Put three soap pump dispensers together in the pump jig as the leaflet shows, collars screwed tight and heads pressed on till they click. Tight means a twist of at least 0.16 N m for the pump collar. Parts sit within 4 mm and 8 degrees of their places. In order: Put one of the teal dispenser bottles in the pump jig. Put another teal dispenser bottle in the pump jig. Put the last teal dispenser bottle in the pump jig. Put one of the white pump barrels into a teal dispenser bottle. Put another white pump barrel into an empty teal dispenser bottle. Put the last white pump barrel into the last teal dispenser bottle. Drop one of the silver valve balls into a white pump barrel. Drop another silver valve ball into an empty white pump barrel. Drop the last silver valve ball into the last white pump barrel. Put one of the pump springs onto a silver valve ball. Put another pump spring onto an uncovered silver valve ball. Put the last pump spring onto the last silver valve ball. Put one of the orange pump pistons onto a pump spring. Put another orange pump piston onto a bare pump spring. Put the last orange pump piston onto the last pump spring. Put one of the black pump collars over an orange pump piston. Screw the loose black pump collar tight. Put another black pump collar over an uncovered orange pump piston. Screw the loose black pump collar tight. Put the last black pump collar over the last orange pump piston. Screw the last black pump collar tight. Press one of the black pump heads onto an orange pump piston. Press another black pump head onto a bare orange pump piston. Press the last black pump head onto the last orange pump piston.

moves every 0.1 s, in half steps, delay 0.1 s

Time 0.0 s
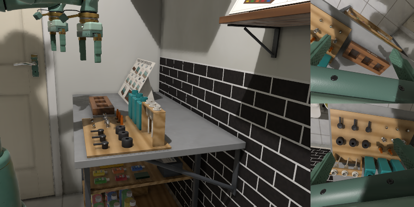C514 R442519476500600501438499578110e397462420 L392514534499600499437500578110e330463499

hold
R506502492500492500500 L497504508500510500500
R514508480500480500500 L493510522500524500500
R523514469500468500500 L489518536500540500500
R531518460500458500500 L487522546500550500500
R537518454500452500500 L485526553500558500500
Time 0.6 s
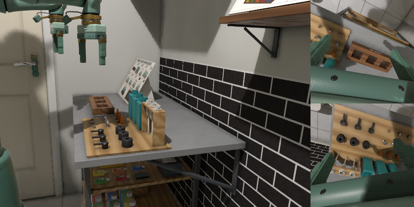C514 R448523469500600500419499559110e402462413 L390518542499600499465500594110e327462508

R540520449500448500500 L482528558500564500500
R542522448500444500500 L480530562500568500500
R545524445500442500500 L480530565502570499500
R542524445498442501500 L482530564502570499500
R542524445498444501500 L480530562500568500500
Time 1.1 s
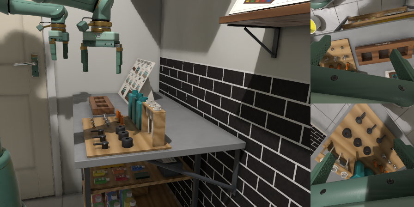C514 R459529454499600499400499510110e414460401 L385527559499600500528500596110e323457526

R539522447501446502500 L480528560500566500500
R537520451501450502500 L484526554502560499500
R533516458500458500500 L485522547502552499500
R526514466500466500500 L487518540502544499500
R517508477500476500500 L491512526500530500500
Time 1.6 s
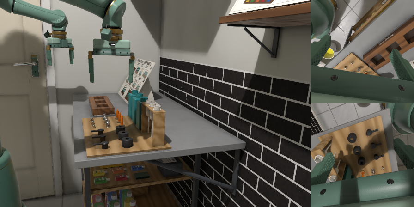C514 R468534443499600499404499471110e422456393 L381534572499600500570500571110e324452536

R508502491
hold
hold
hold
hold
hold
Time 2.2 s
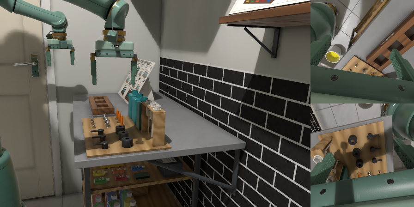C514 R469534443499600500405499468110e423456393 L381534572499600500572501570110e325451536

hold
L500498500
Re498508494 Le494508500
hold
R499498498e499512493 Le490514501
Re499514493 Le491516502
Re499518493 Le490520501
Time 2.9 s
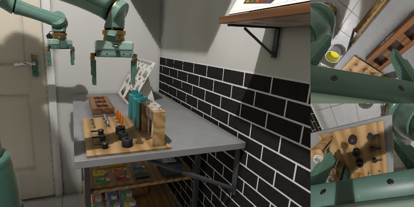C514 R469534443499600500405499468110e422459391 L381534572499600500572500570110e323454537

Re499518493 Le490518501
Re501518492 Le490520501
Re501520492 Le489522502
Re501524492 Le490526504
Re501526492 L500498500e490528504
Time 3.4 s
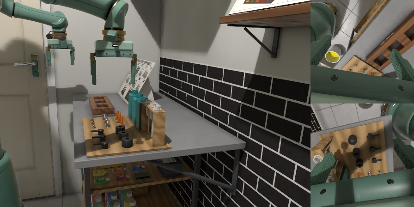C514 R469534443499600500405499468110e423464389 L381534572499600500572500570110e321460537

Re501528492 Le490528504
Re502528493 Le490530504
R500498500e502530493 Le490532504
Re502532493 Le491532505
Re503534495 Le491534505
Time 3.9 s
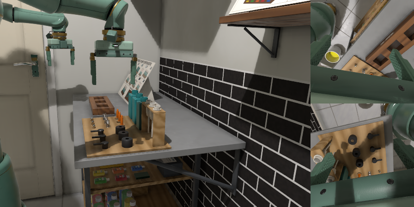C514 R469534443499600500405499468110e423472387 L381534572499600500572500570110e318468538

R500500500500500500500e505534493 L499498498e493536504
Re506536495 Le494538505
Re506538495 Le495538507
Re507538496 Le495538507
Re509536498 Le497538508
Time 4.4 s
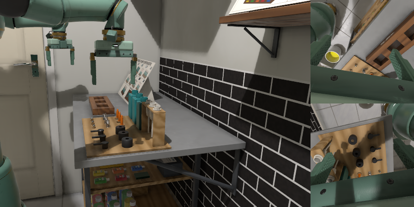C514 R469534443499600500405499468110e425482386 L381533572499600501572500569110e316478540

Re510536496 Le497538508
Re511536498 Le499536508
Re513534497 Le499536508
Re516532497 Le499534511
R500500500500500500500e516532497 L499500498e501534513
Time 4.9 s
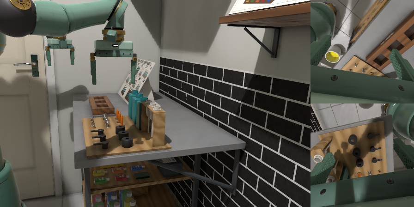C514 R469534443499600500405499468110e428492385 L381533572499600501572500569110e316488542

Re519530497 Le501534513
Re522526494 Le502532514
Re526524493 Le502528517
Re527520492 Le500526521
Re530518489 Le498524523
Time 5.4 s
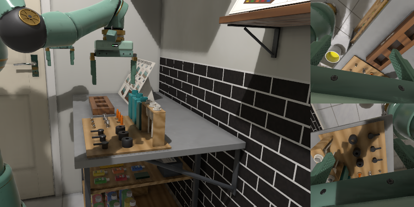C514 R469534443499600500405500468110e434499383 L381533572499600501572500569110e316497547

Re532514488 Le498522525
Re533510489 L500498500e498518528
Re533508489 Le497514530
R500500500e532508488 Le495512531
Re533506489 Le495510531
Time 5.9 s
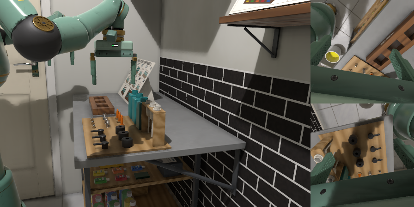C514 R469534443499600500405499468110e442502380 L381533572499600501572500569110e315501554

Re532506491 Le495508531
Re529504491 Le495506531
Re529504491 L499500498e495506528
Re527504492 L499500498e495506528
Re526506493 Le497506527
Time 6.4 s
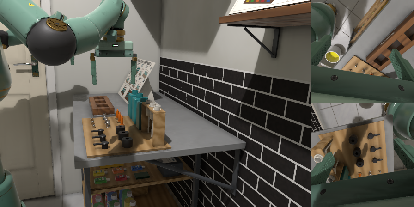C514 R469534443500600500405499468110e450503377 L381534572499600501572500569110e314503562

R500500500e524506495 Le498506525
Re523504496 Le498504525
Re523504496 Le498504523
Re521506497 L499500498e500506521
Re521506497 Le500506521
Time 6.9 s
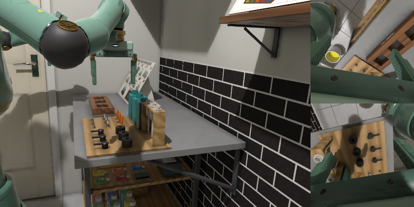C514 R469534443499600500405499468110e457504376 L381534572499600501572500569110e314504568

Re519506497 Le500506518
Re514504498 Le500504516
R499500498e513504499 Le501504513
R499502498e510504499 Le501504510
Re508504501 Le499504508
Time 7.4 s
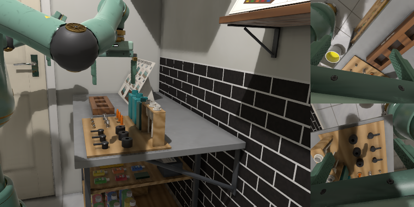C514 R469534443499600500405499468110e461505376 L381534572499600501572500569110e314506573

Re508504501 L500502500e499504508
Le501504507
Re506504500 Le500502506
L499500498499500498500
Re504502502 L499500498e500504503
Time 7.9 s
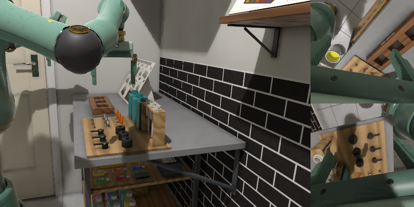C514 R469534443499600500405499468110e462506376 L381534572499600501572500569110e314506574

R498502501 Le501502504
R498502501
hold
hold
hold
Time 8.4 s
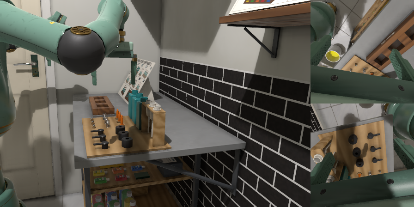C514 R469534443499600500405499468110e463507376 L381534572500600500572500569110e314506575

hold
hold
B501499494
B501498483
B502497470
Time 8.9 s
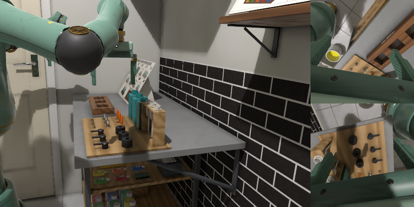C514 R469534439499600500404499471110e462507373 L386534571500600500574500567110e317506575

B503495457
B504493446
B505492437
B505492431
B505491427
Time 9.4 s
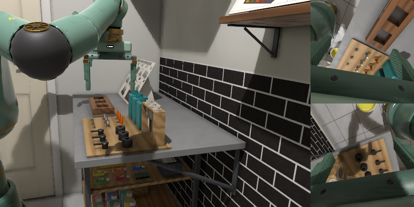C514 R470534413499600500400499491110e449507349 L414534559500600500586500551110e349506577

B506491424
B506491424
B505491428
B505492434
B505493441
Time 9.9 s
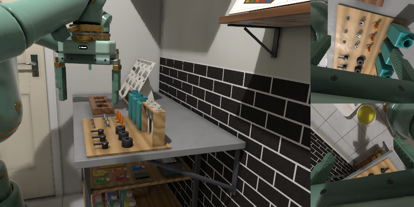C514 R462534378499600500402499518110e424507322 L447534534500600501597500526110e390506568

B504494452
B503496463
B502497476
B501499489
hold
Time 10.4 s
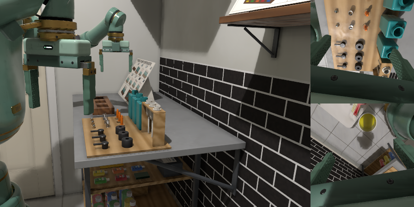C514 R456534363499600501404499530110e412507313 L460534520500600501599500514110e407506561

hold
hold
hold
L506506510500496500500
L515518527500492500464e493502504
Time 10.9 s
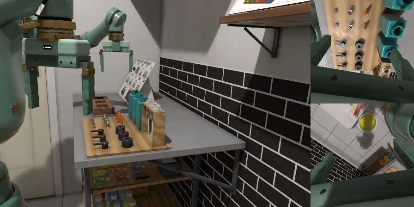C514 R456534364499600500404499529110e412507313 L461535522500600500599500516109e407507561

L530532546500490500500e488502508
L540540561499488498500e488504505
L544546568499488498500e493518498
L545548570500488497500
L545550570502488499500
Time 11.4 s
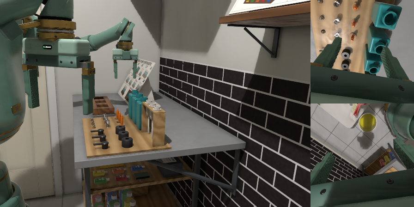C514 R456534364499600500404499529110e412507313 L471547539500600499596501527074e405510561

L542546567502490499500
L533536553
L522524534
L512510516
L504502505
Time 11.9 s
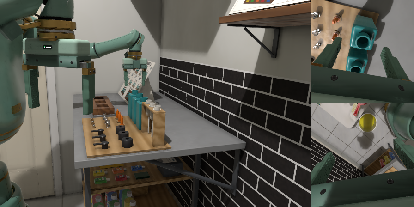C514 R456534364499600500404499529110e412507313 L478554549500600500595501530074e408515557

hold
hold
L500530497502498499500
L502560496
L502566496
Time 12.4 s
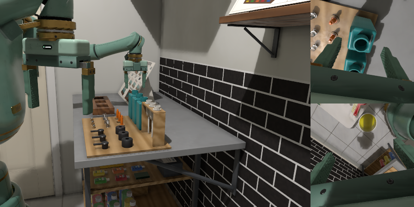C514 R456534364499600500404499529110e412507313 L478562548500600500595500531074e407518556

L500556497e495532483
L499540498e495524486
L500524500e496514493
L500510500
hold
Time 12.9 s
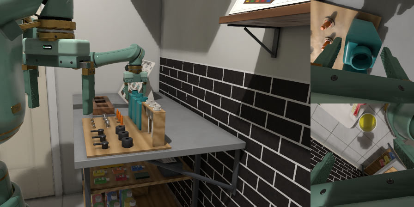C514 R456534364499600500404499529110e412507313 L478570548500600500595500531074e406524553

hold
L498498501500500500460
L498498501500500500460
L500498500500500500460
L499500498500500500490
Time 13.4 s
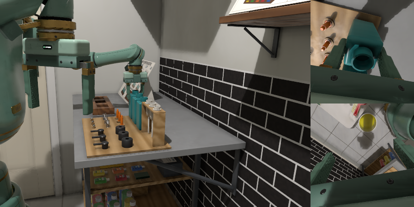C514 R456534364499600500404499529110e412507313 L478570548500600500595500531055e406523553

L499500498500500500490
L499500498500500500490
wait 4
L497480503
L491460508
L472448532
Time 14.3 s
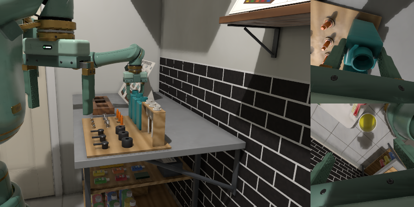C514 R456534364499600500404499529110e412507313 L478566549500600501595500531056e406522555

L450450555
L433464572
L425478581
L425486581e425472542
L425490581
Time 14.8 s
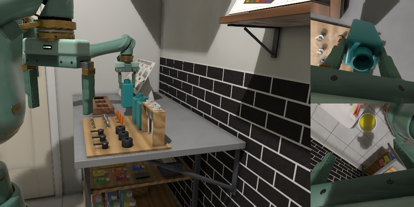C514 R456534364499600500404499529110e412507313 L463558565501600500595499531056e389513567

L425492581
L427492580
L437494571
L448496559
L453496552501502502500e460450511
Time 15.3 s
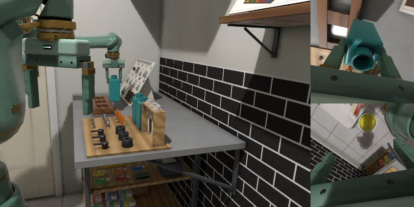C514 R455534364499600500404499529110e412507313 L444557585500600500595500531056e371500575

L451496553e461480504
L448496556
L441498563
L433498572
L430500575
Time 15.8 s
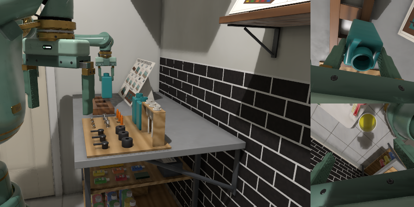C514 R456534364499600500404499529110e412507313 L430556601501600500595500530056e362504574

L442500558
L462500539
L483500517
hold
hold
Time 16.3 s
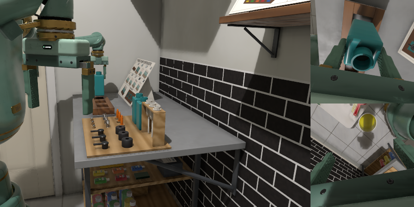C514 R456534364499600500404499529110e412507313 L420556612500600500595500530055e359507573

L499498498
hold
L497502500
L495506504500500497500
L494510505499498496500
L493512504
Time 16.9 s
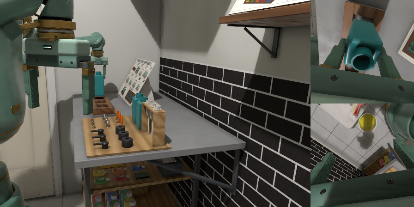C514 R456534364499600500404499529110e412507313 L419557612501600500595499531055e359508572

L496512501
L498510501
L500512500
L500518500
L500524500
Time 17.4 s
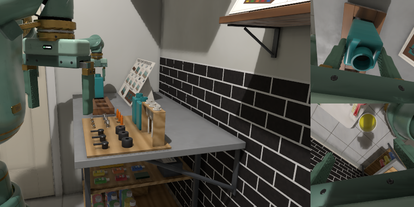C514 R456534364499600500404499529110e412507313 L419561613502600500595499531055e359510572

L500534500
L500538500
L500530500
L499520498
L499510498
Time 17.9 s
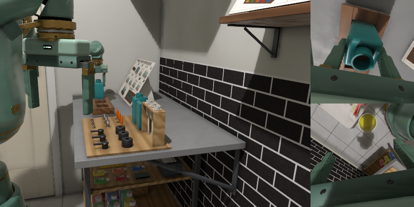C514 R456534364499600500404499529110e412507313 L419569613502600500595499531056e359513570

hold
hold
L500502500499500498519
hold
hold
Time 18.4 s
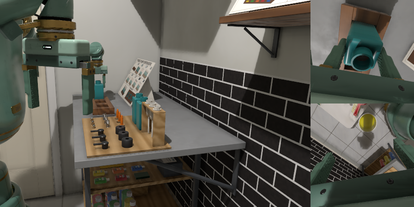C514 R456534364499600500404499529110e412507313 L419570613502600500595498531075e359514570

hold
hold
L499484498
L499464498
L509444486
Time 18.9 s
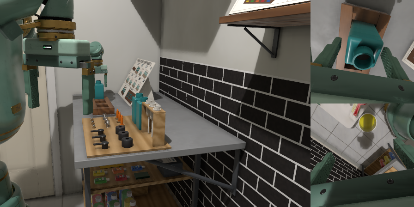C514 R456534364499600500404499529110e412507313 L419565612502600500595498531075e359512571

L525432465
L544446441
L559474422
L568492414498500501500
L570496413
